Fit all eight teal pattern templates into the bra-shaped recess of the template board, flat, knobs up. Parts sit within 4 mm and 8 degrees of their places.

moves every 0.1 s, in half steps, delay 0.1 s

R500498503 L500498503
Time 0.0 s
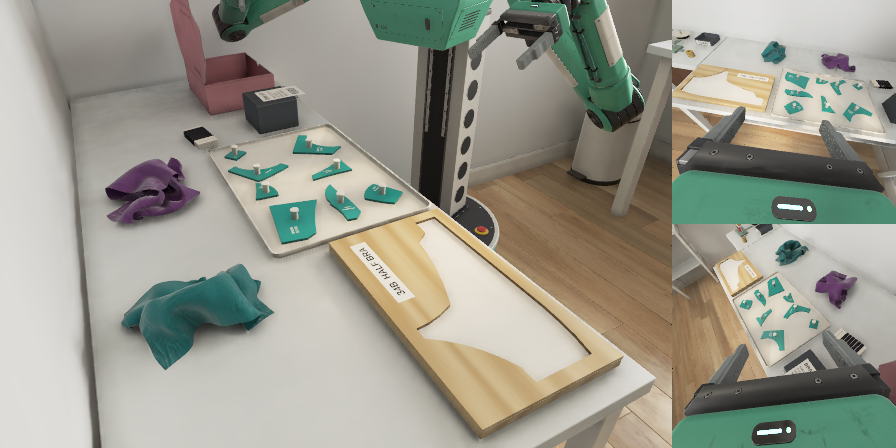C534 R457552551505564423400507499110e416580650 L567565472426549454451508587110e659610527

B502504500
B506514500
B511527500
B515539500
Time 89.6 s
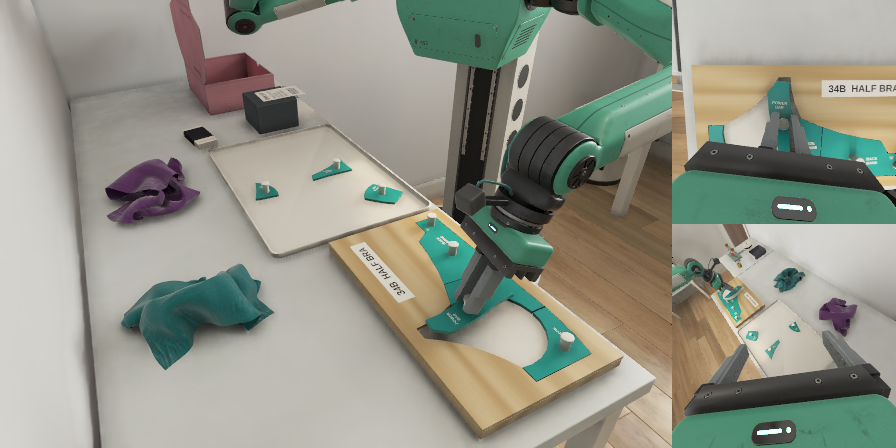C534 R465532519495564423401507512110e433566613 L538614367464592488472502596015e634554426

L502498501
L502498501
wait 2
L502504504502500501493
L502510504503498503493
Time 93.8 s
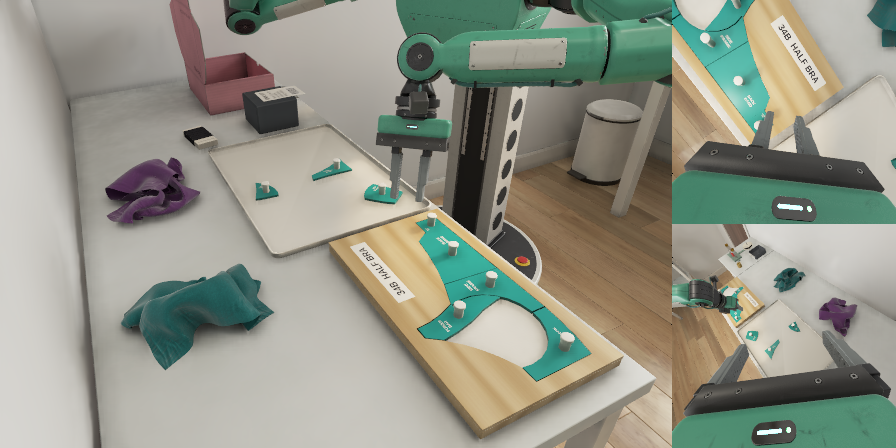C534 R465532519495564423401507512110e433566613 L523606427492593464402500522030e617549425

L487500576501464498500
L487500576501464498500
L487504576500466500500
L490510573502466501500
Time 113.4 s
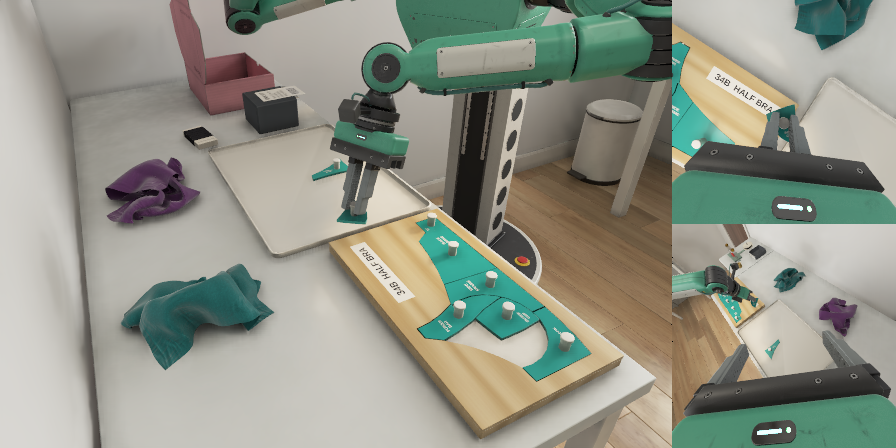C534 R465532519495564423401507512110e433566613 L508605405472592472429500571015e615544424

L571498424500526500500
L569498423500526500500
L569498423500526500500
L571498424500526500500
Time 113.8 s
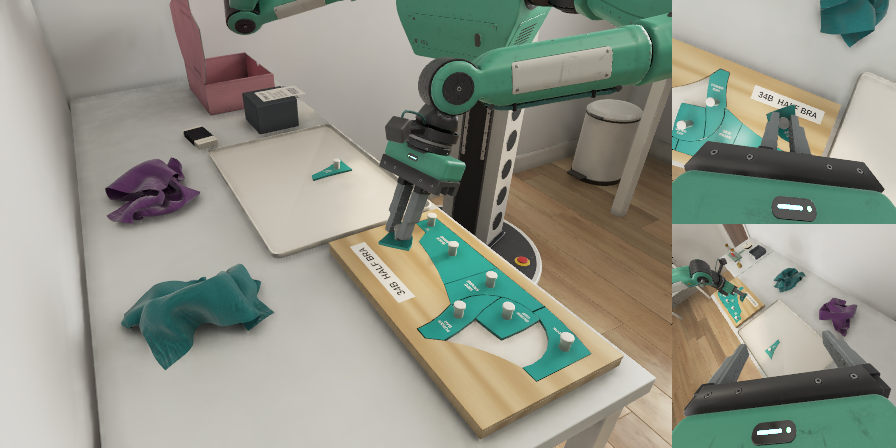C534 R465532519495564423401507512110e433566613 L523605388467592478445500583015e631545425

L571498424500528500500
L570498425500528500500
L570498425499526502500
L570498425499526502500
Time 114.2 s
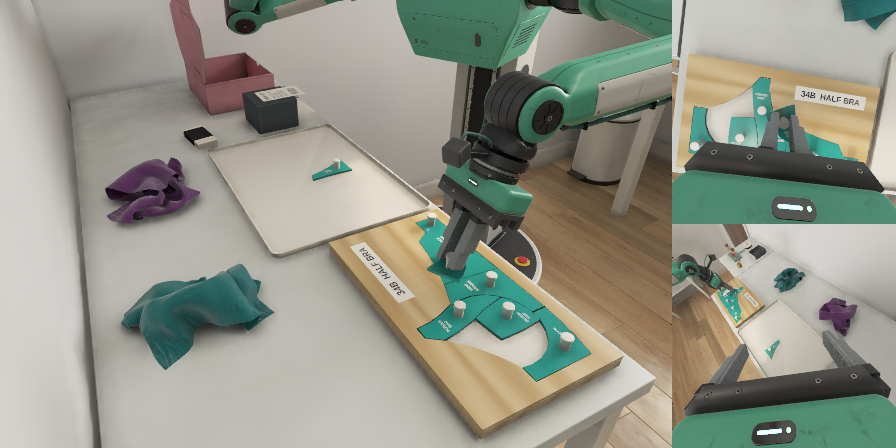C534 R465532519495564423401507512110e433566613 L539605371463592485463500593015e640547426

L568500427500526500500e504502501
L560506436500522500500
L549510447499518502500
L532520466498514499500
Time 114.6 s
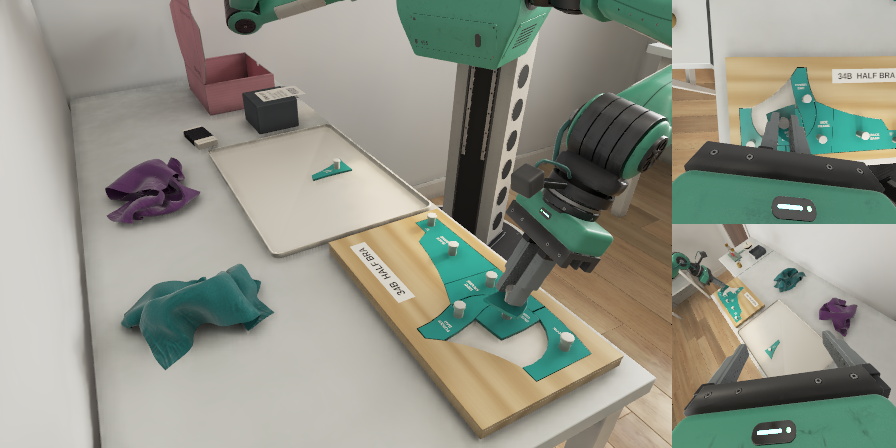C534 R465532519495564423401507512110e433566613 L553607356461592492479500598015e641548426

L517524483498508499500
L507516495
L502504501
hold
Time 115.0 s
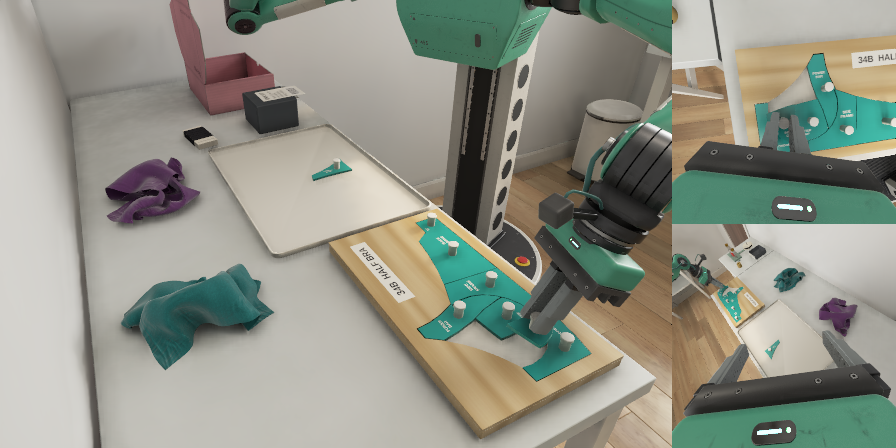C534 R465532519495564423401507512110e433566613 L555610354461592493483500598015e640550426

hold
hold
hold
L499496504
hold
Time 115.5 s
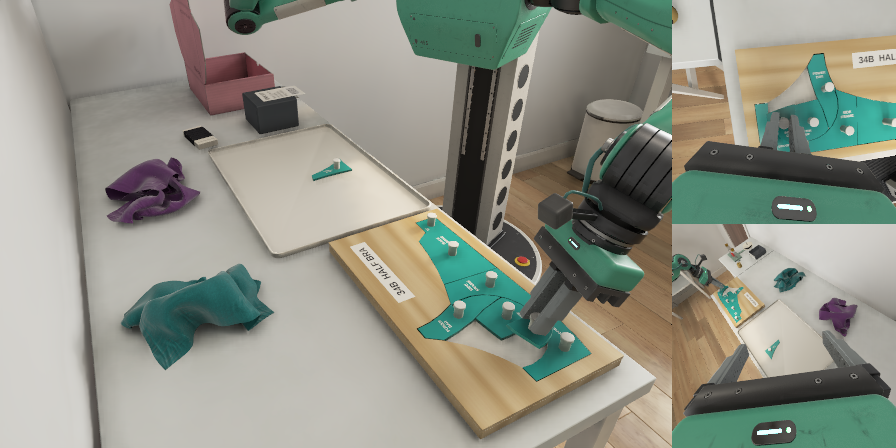C534 R465532519495564423401507512110e433566613 L555610354461592493482500598015e640550426

hold
L500498503
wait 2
L500506503
L500516503
L500516503
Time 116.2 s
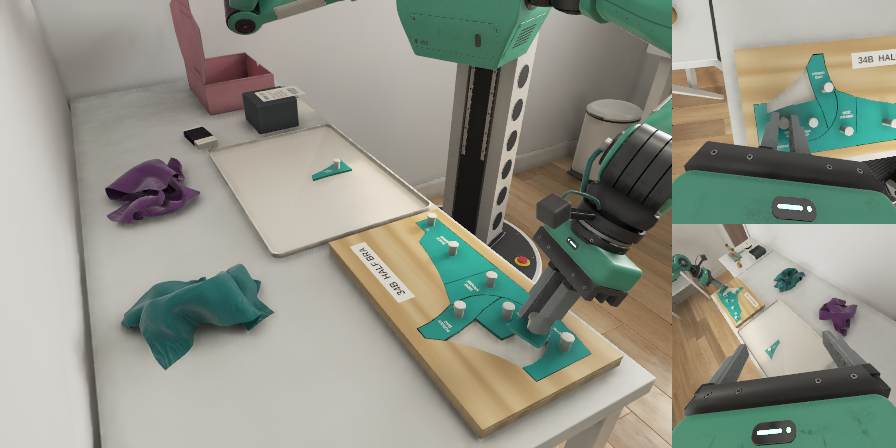C534 R465532519495564423401507512110e433566613 L555612354461592493482501598015e639551426

L500512503
L500506503
hold
L502498501
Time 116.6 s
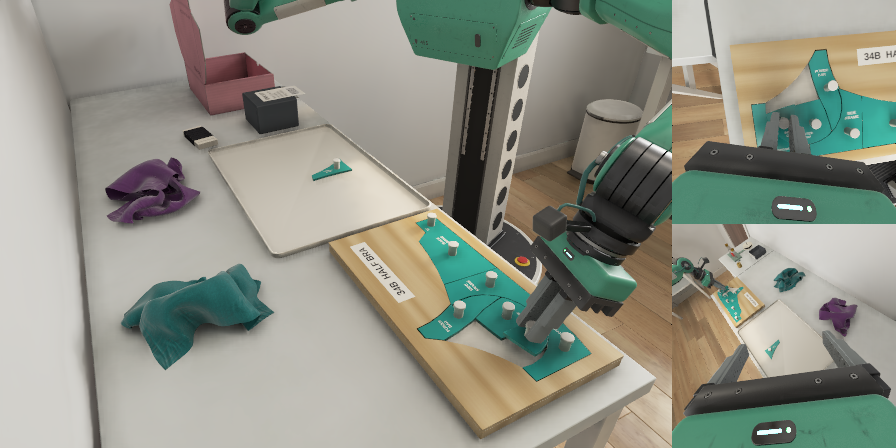C534 R465532519495564423401507512110e433566613 L555615354461592493482501598015e639552426

hold
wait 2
L499502502499500502493
L499510502499500502493
L500512503500500500493
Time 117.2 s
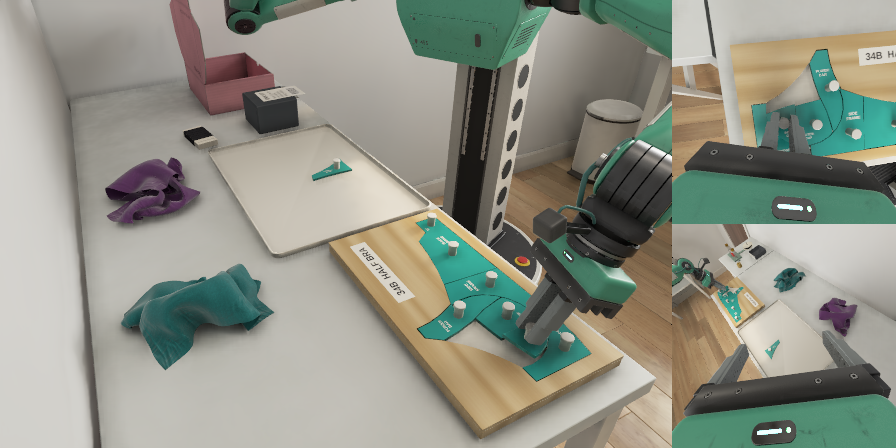C534 R465532519495564423401507512110e433566613 L554616354460591492482501598014e639553426

L500510503
L502506504
L505500504500498500500
L506498505
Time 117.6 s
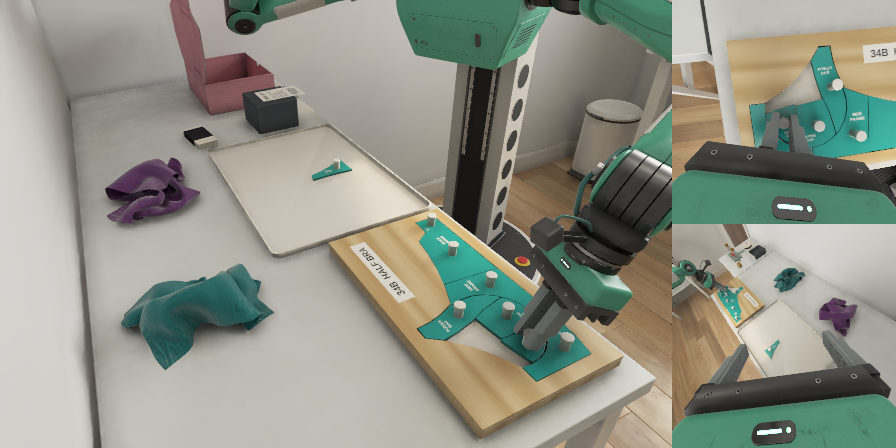C534 R465532519495564423401507512110e433566613 L555618354461592492482501598014e639553426

L506498505500498500500
L503500503
L500500503
L500500503
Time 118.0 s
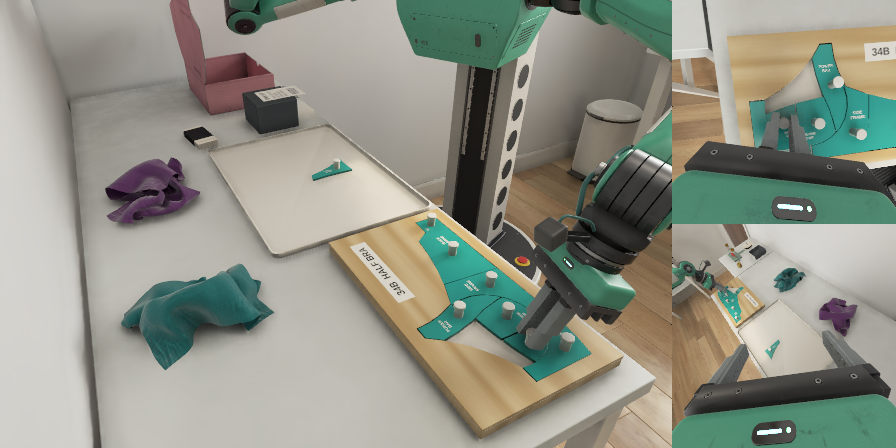C534 R465532519495564423401507512110e433566613 L555618355461592492481501598014e640553426

hold
hold
L500500503500500500516
hold
hold
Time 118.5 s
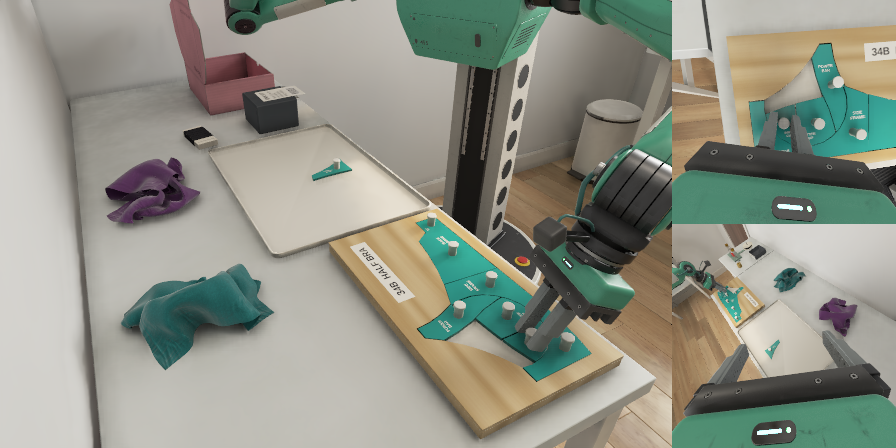C534 R465532519495564423401507512110e433566613 L555618355461592492481501598030e640553426

hold
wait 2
L502472501
L499448507
L486440535500502500500
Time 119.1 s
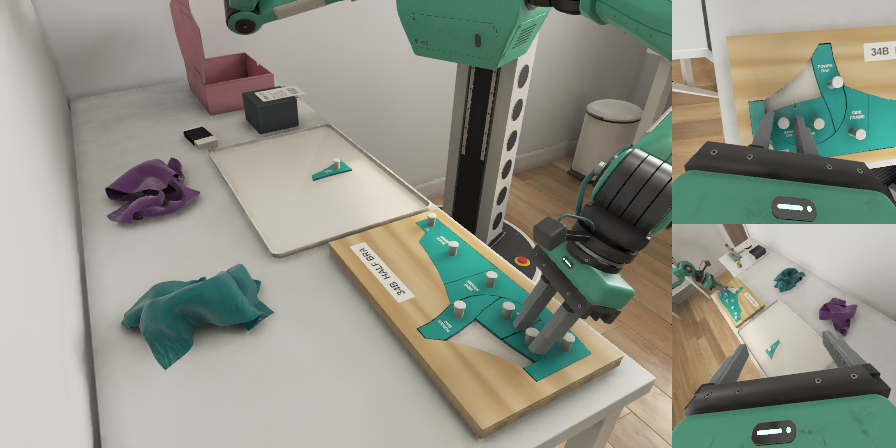C534 R465532519495564423401507512110e433566613 L555613355461592492481501598030e641551426

L472446563500506500500
L462466584500508500500
L460484592500508500500
L459496597500508500500e507492501
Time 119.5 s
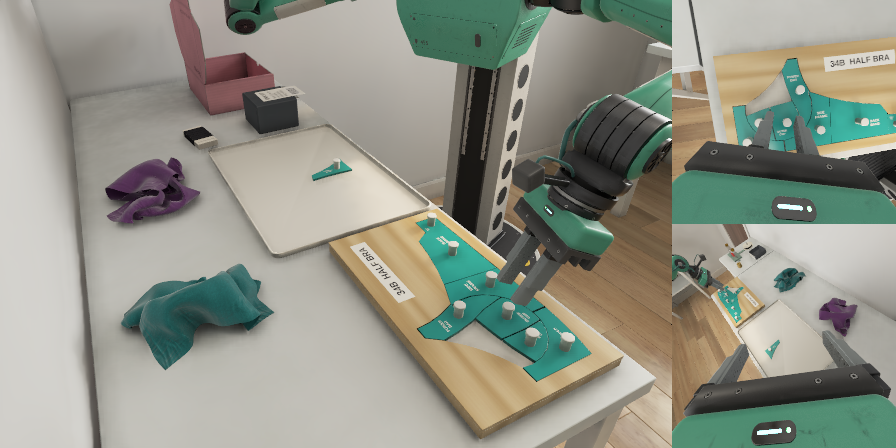C534 R465532519495564423401507512110e433566613 L548606369460592493485501599030e646548427

L457498595500508500500
L456498597500510500500
L459498597503510500500
L459498597503508500500
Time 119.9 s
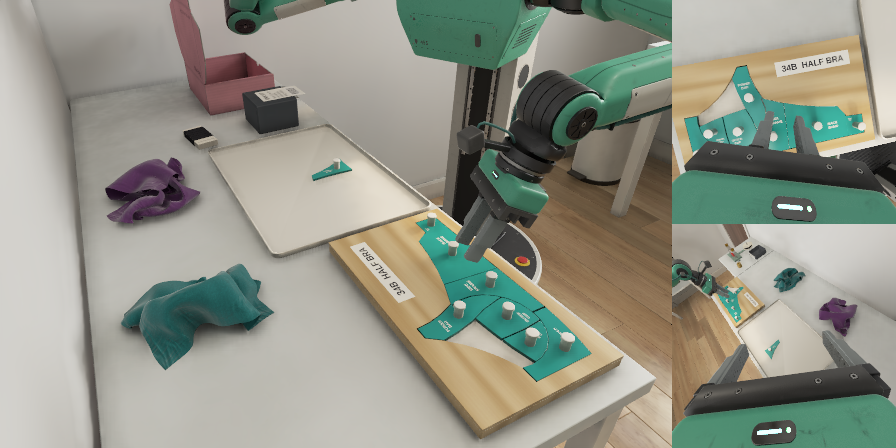C534 R465532519495564423401507512110e433566613 L538606390460592496492501600030e646547427

L457498595500508500500
L457498595500510500500e471496494
L456498597500510500500
L457496595500508500500
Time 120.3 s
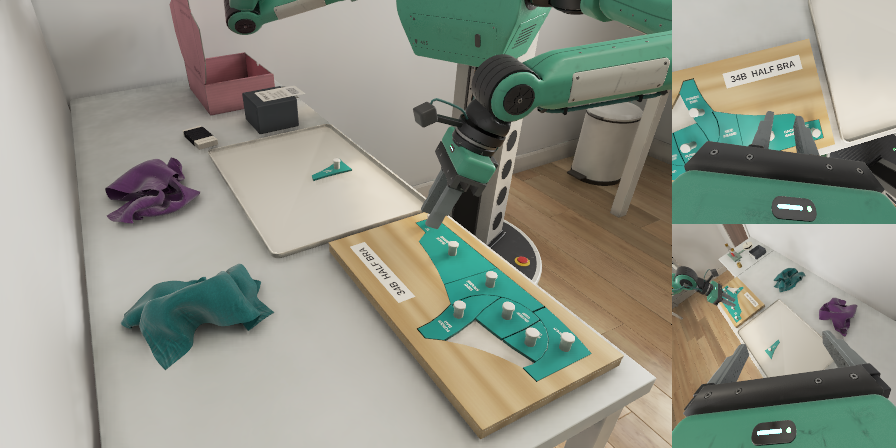C534 R465532519495564423401507512110e433566613 L528606411460592499498501600030e641547426

L459496597500508500500
L457498595500510500500
L457498595501510498500
L457498595503508500500e443500496
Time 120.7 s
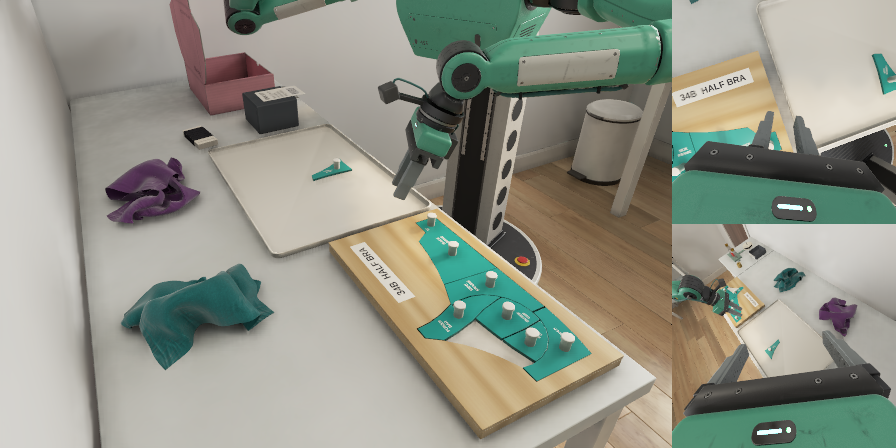C534 R465532519495564423401507512110e433566613 L517606435461592502506501600030e631548425

L457498595502508501500
L460498595500508500500
L460498595500510500500
L457498595500510500500
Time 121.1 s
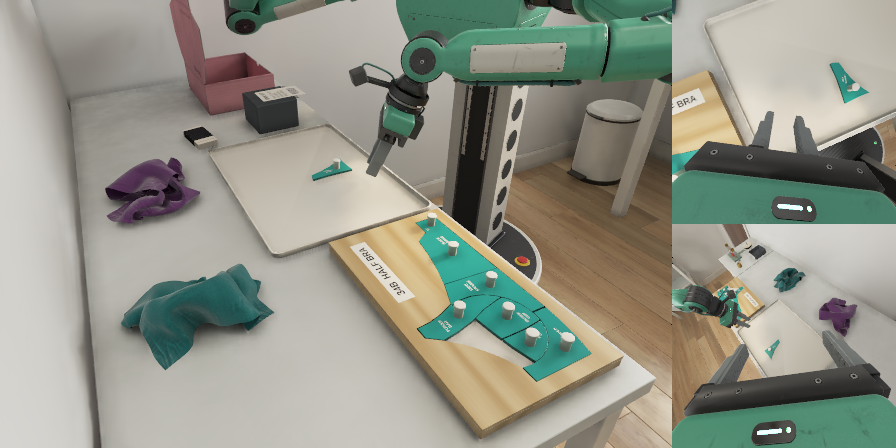C534 R465532519495564423401507512110e433566613 L507606456461592505513500599030e617549425

L459498594500508500500e420504510
L460502592500508500500e420502513
L463508589500508500500e422510517
L467522575500508500500e435520518
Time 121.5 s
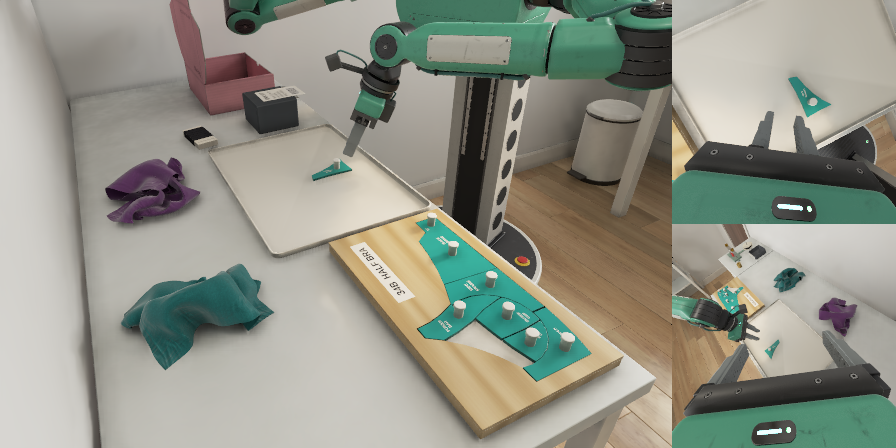C534 R465532519495564423401507512110e433566613 L498607476462592507519500598030e599550427

L474534557e449522517
L488540532502502501500
L498538511
L502520501
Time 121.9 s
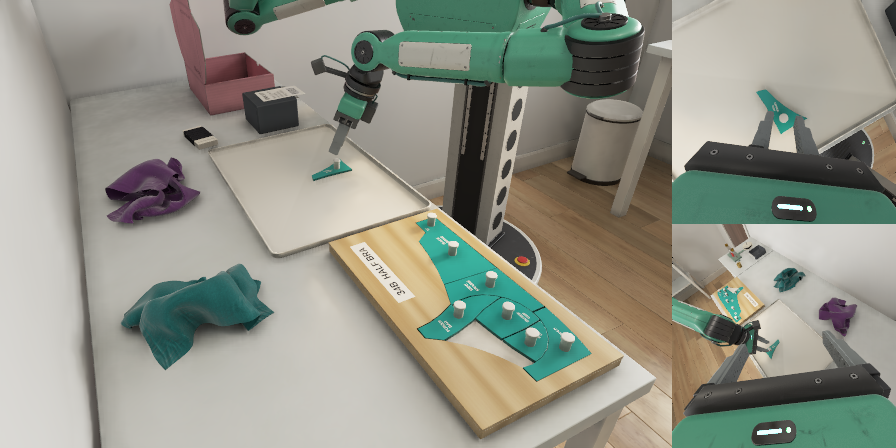C534 R464532519495564423401507512110e433566613 L494614484462592508521500598030e592555430

L503504500
L503498500
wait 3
L503500500
L504500498
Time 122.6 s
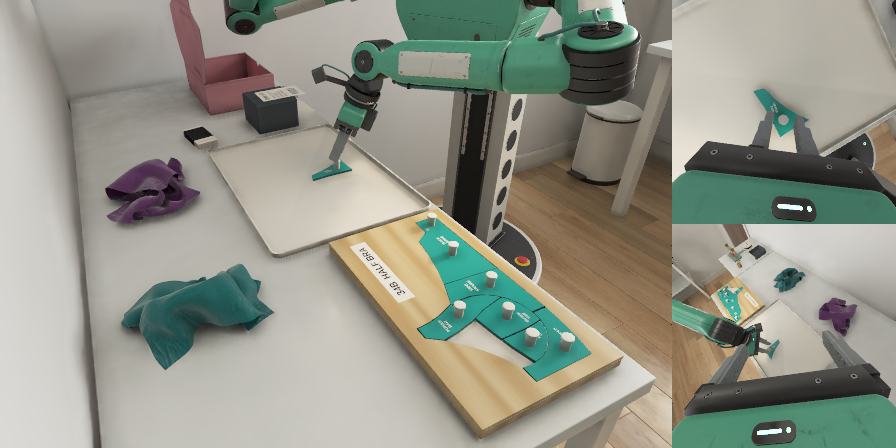C534 R465532519495564423401507512110e433566613 L494616484462592508521500598030e592555430

hold
hold
hold
L502510501499500502500
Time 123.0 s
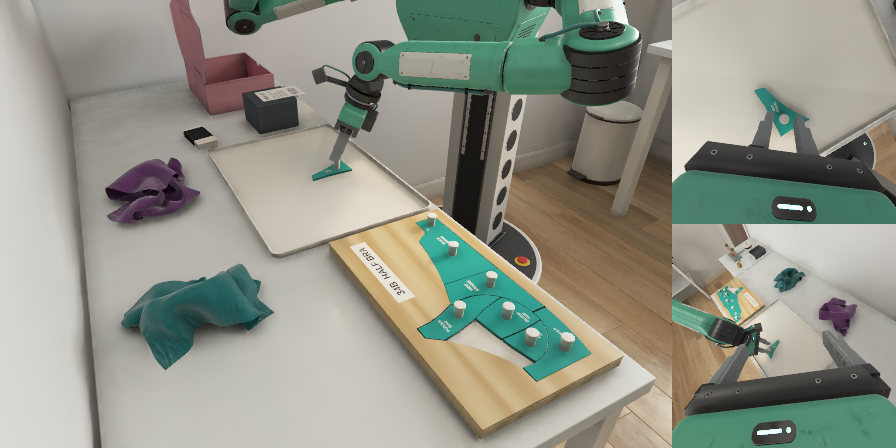C534 R465532519495564423401507512110e433566613 L494616483462592508521500598030e593555430

L500520503499500502497
L500520503
L502514501499500502497
L504510501
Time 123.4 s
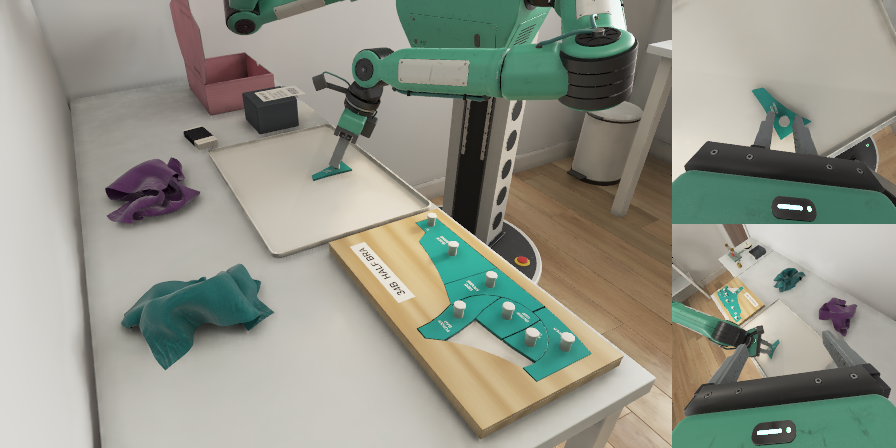C534 R464532519495564423401507512110e433566613 L494621484461592508521501598024e592558430

L504506501
hold
hold
L500498500502500501497
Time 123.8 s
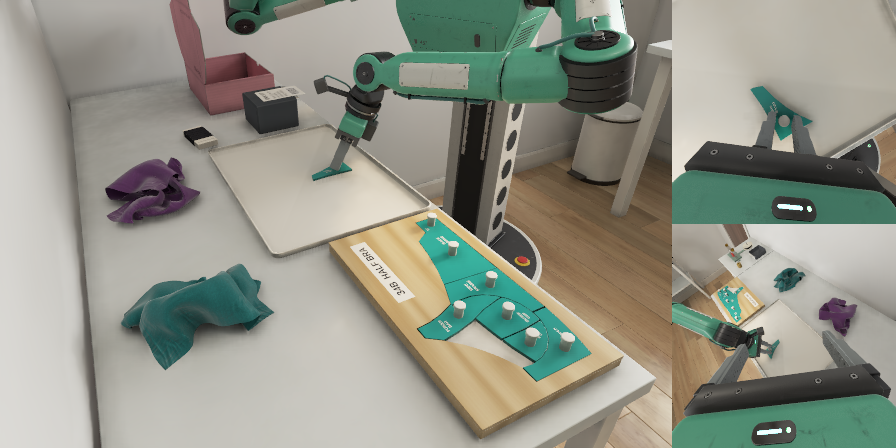C534 R465532519495564423401507512110e433566613 L494622484461592508521501598024e593558430

hold
L503498500500500500497
hold
L503498500500500500497
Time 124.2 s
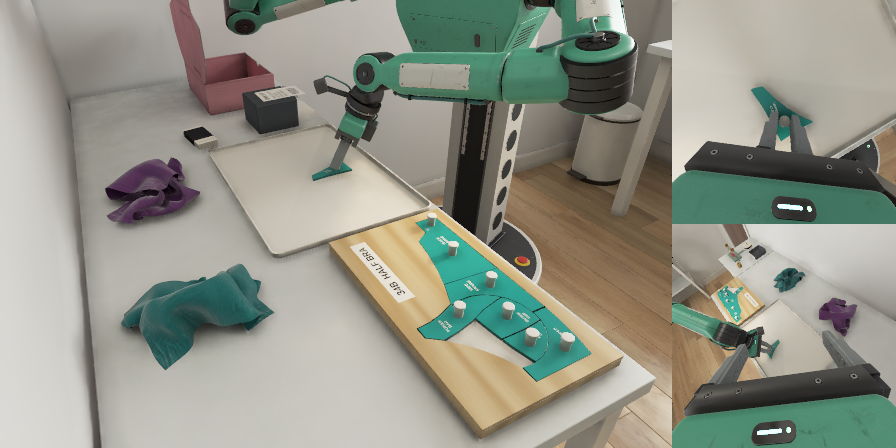C534 R465532519495564423401507512110e433566613 L494622484461592508521501598016e593559430

hold
L502498501500500500497
hold
L502496501500500500497
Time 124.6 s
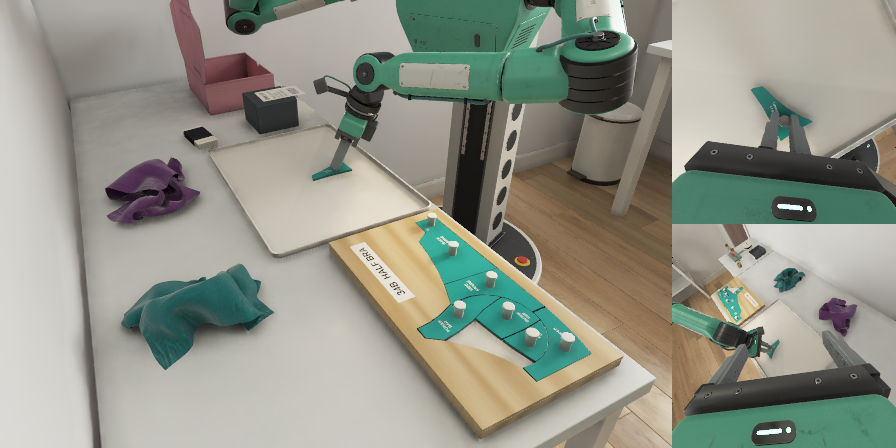C534 R465532519495564423401507512110e433566613 L494622484461592508521501598015e593559430

L503488500
L503480500
L503468500
L503460500501500498500
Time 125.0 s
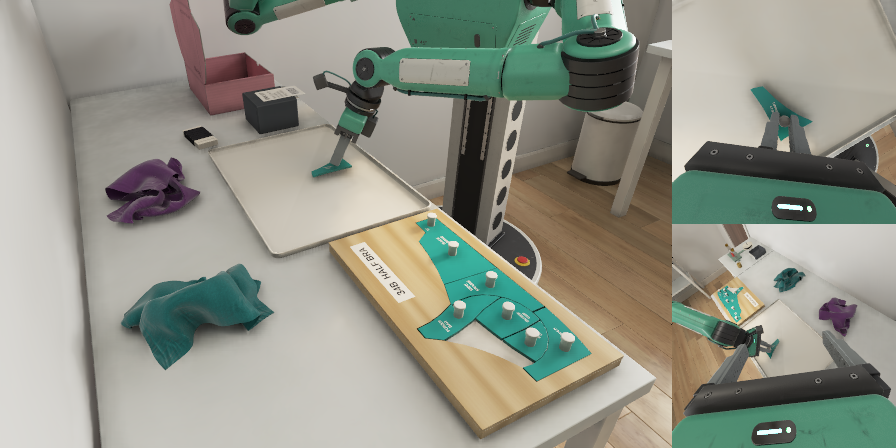C534 R465532519495564423401507512110e433566613 L494617484461592508521500598015e593557430

L503472500
L502488501
hold
hold
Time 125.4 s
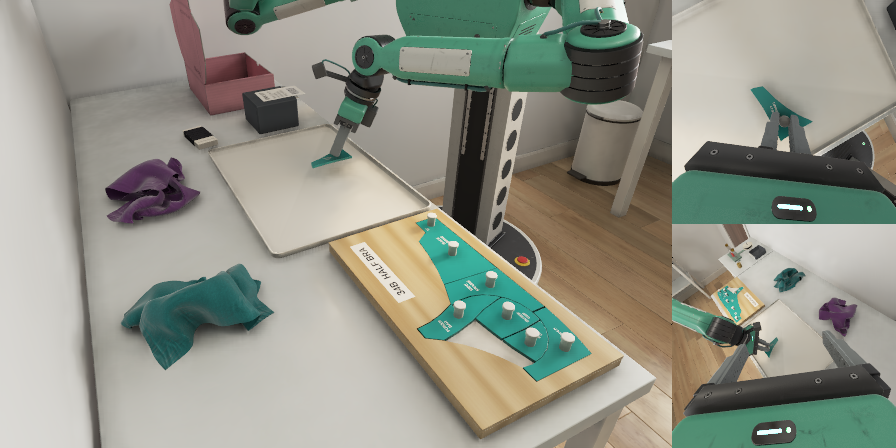C534 R465532519495564423401507512110e433566613 L494614484462592509521500598015e593555430

L504472483500494500500e507478495
L506448460500486500500
L508450433499476502500
L512470410500468503500
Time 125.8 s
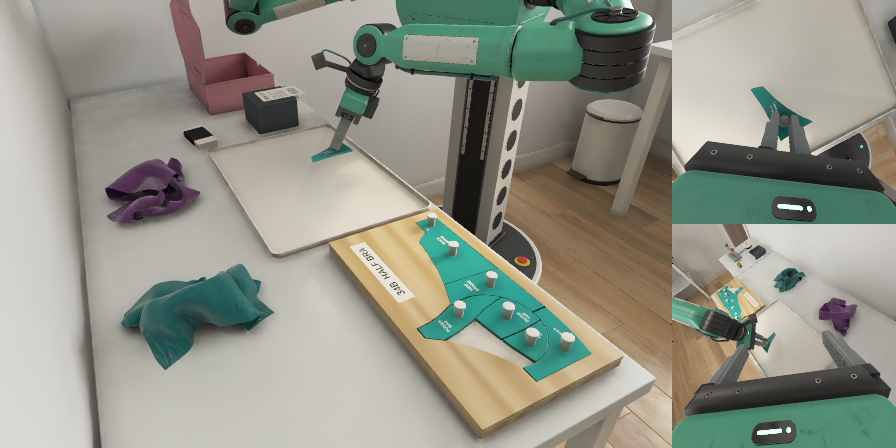C534 R465532519495564423401507512110e433566613 L495605473460592503508500600015e597549428

L515484397502464504500
L518494397502464501500
L518498399500464503500
L520498401500462503500e543496493
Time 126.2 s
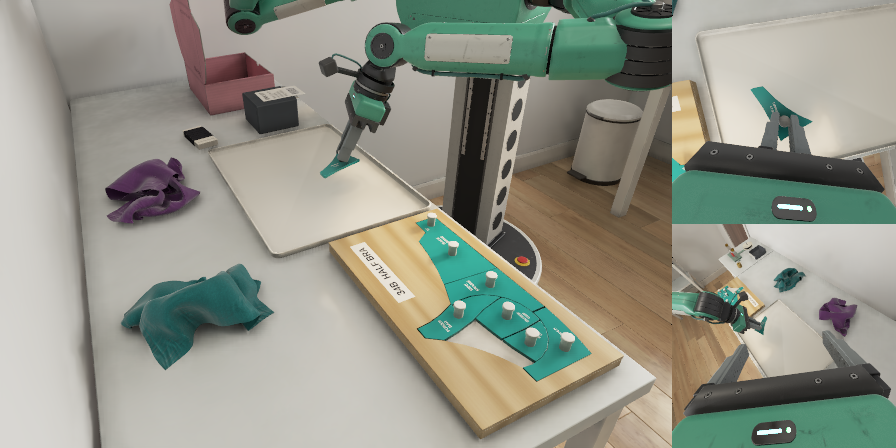C534 R465532519495564423401507512110e433566613 L498604453459591494483499599015e608549426

L524498402500462503500e539494494
L527498402499462502500
L528498403497462503500
L530498404499464504500
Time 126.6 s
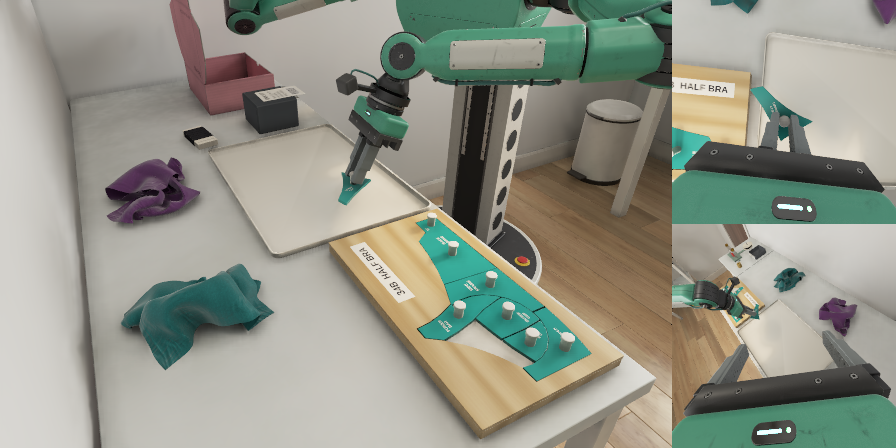C534 R465532519495564423401507512110e433566613 L504604431460590482456498590015e617548425

L533498407500464503500
L534498408499462502500
L536498407497462503500e521496500
L537498408497464503500e521494500
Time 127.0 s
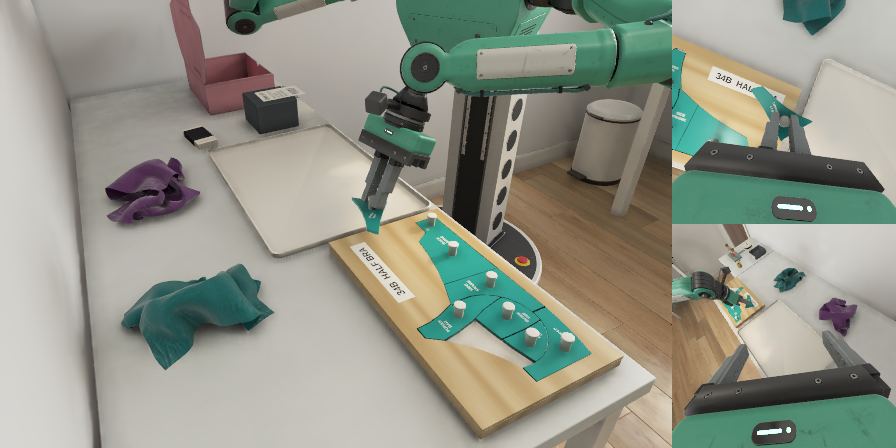C534 R465532519495564423401507512110e433566613 L511604410465589472432497574015e623548424

L541498409497464503500e518496500
L545498412499464502500
L546496413497462500500
L548498414496462502500
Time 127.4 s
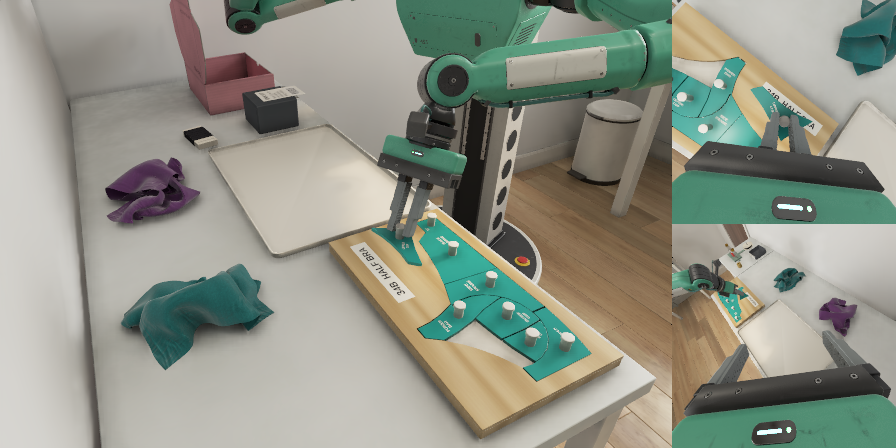C534 R465532519495564423401507512110e433566613 L521604389473588462414497552015e627548425

L549498416497464503500
L552498415497464503500
L552498418496462502500
L554500422497464500500
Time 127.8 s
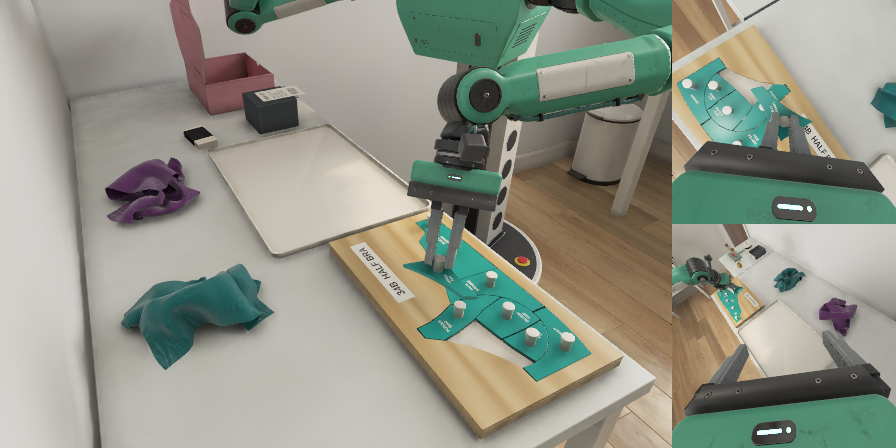C534 R465532519495564423401507512110e433566613 L534604368485587453403495522015e630548425

L549504431497468500500e493498499
L544510443497474500500e493500499
L529518464497482500500e492510501
L516526482497490500500e492510501
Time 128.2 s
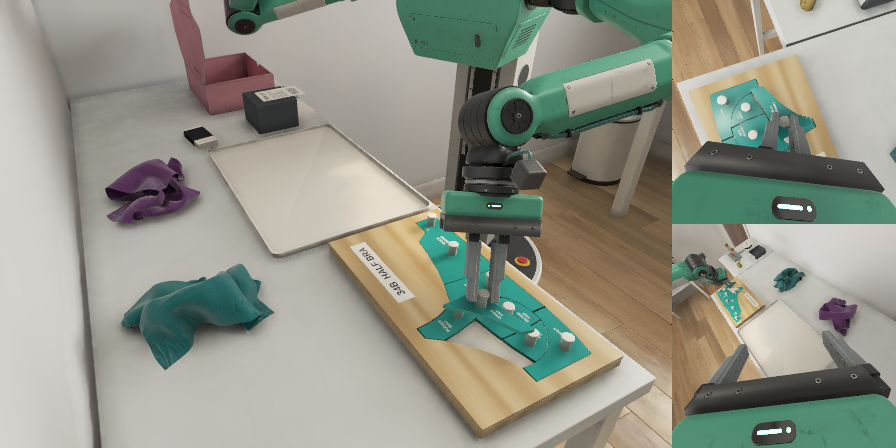C534 R465532519495564423401507512110e433566613 L542608357493586450400495505015e629549425

L507516495e490510499
L503502500e494506500
L500498503500500500500e494500500
hold
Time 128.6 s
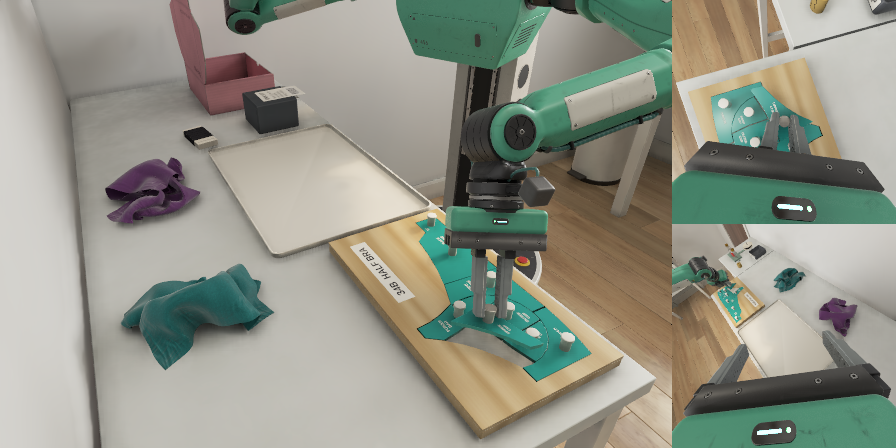C534 R465532519495564423401507512110e433566613 L542609357494586450400495504015e629550425

hold
L502496501
hold
hold
L500496503
hold
L500496503
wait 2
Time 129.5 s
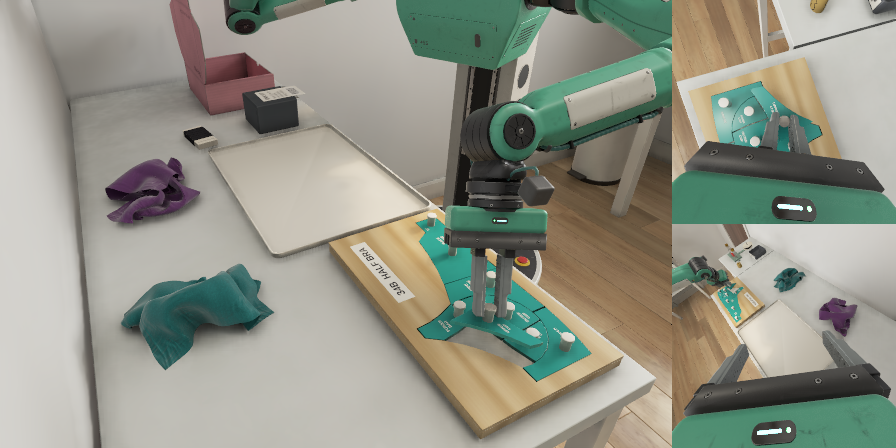C534 R465532519495564423401507512110e433566613 L542609357494586450400495504015e629550425

L502506501
L502516501
L500516503
L500512503
L502508501
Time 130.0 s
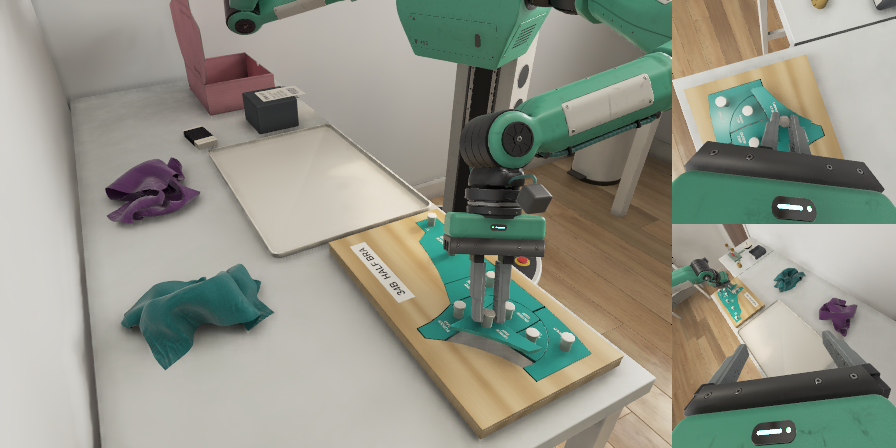C534 R465532519495564423401507512110e433566613 L542612357494586450400495504015e628551425

hold
hold
L503498503
hold
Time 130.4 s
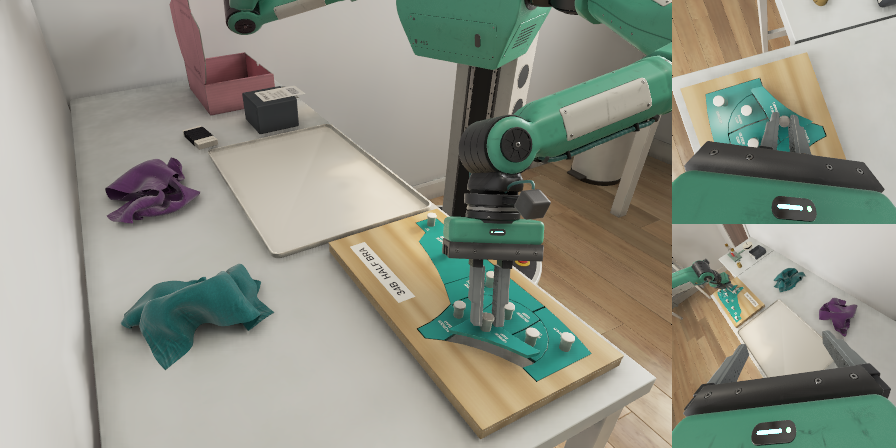C534 R465532519495564423401507512110e433566613 L542613357494586450400495504015e629551425

L502498501
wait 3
L497504503500500500493
L496512502500500500493
L499514502500500500493
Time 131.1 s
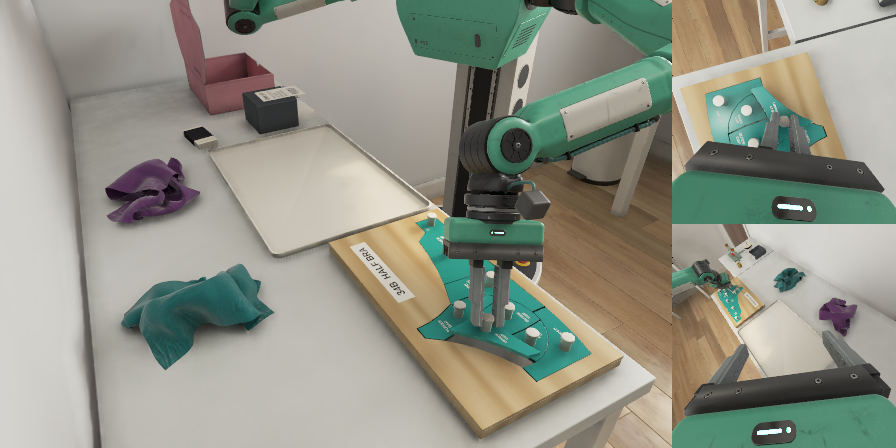C534 R465532519495564423401507512110e433566613 L542615357494586450400496504015e628552425

L500510503
L502504507
L502500510
L503502505507500498500
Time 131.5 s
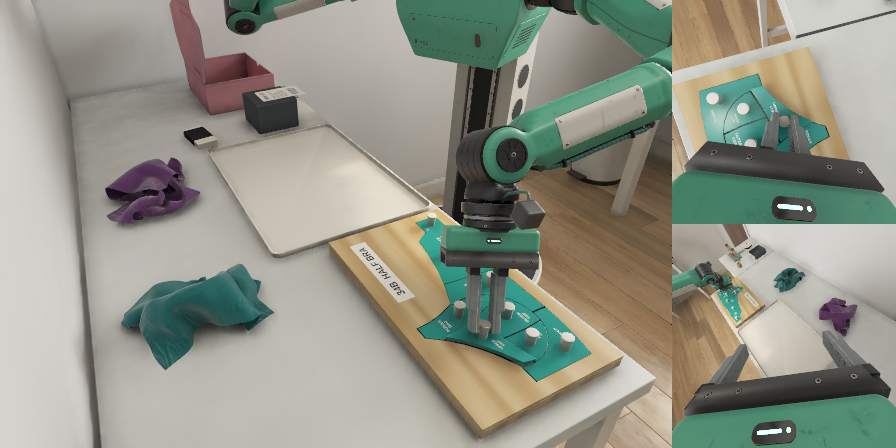C534 R465532519495564423401507512110e433566613 L542617358494586450400495504014e628553425

L502504501512500495500
L498504499515500495500
L498502499512500495500
L500502497507500498500
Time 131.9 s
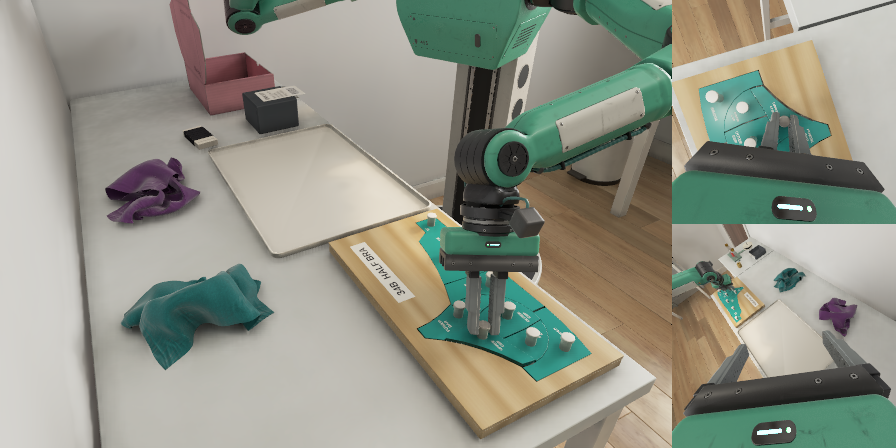C534 R465532519495564423401507512110e433566613 L542618357497591459400499504014e624553425

hold
hold
hold
L502502501500502500516
